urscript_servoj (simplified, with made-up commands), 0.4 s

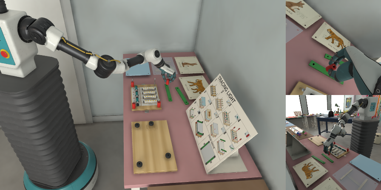R joints 11 55 59 23 -58 56, 368 -746 83, 0 0 -100, 35 -94 0, 11, tips 15 34 124, 24 60 125, 6 62 125, -10 42 56, -22 42 51. Torso joints 448. Base. Camera -822 -914 906, 75 21 -62, 27 -96 1
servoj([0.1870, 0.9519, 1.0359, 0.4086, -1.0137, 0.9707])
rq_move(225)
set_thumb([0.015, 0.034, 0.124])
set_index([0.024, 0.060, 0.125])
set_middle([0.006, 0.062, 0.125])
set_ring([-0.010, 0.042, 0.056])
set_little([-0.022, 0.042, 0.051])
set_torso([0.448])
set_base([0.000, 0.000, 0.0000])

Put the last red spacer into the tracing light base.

servoj([-0.0133, 1.0245, 1.4110, 0.4217, -1.2037, 1.2244])
rq_move(255)
set_thumb([0.016, 0.047, 0.119])
set_index([0.023, 0.053, 0.123])
set_middle([0.006, 0.055, 0.122])
set_ring([-0.010, 0.042, 0.057])
set_little([-0.021, 0.041, 0.052])
set_base([0.000, 0.000, 0.0001])
